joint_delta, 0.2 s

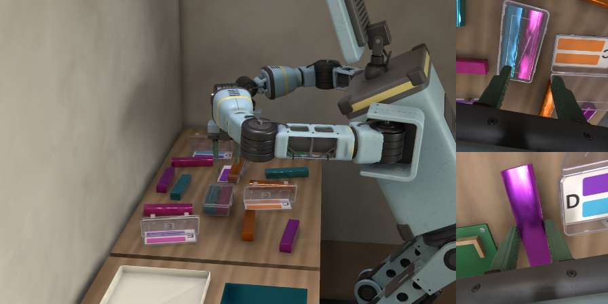R joints 115 43 -93 76 -91 85 -70, 603 -317 60, -1 0 -100, 97 23 -1, 35. L joints 121 26 -85 88 92 -97 -18, 546 115 159, -1 1 -100, -99 -17 1, 55. Torso joints 387. Base. Camera -27 1970 950, 27 -89 -37, -96 -29 0

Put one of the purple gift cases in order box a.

R539497518512517550549498
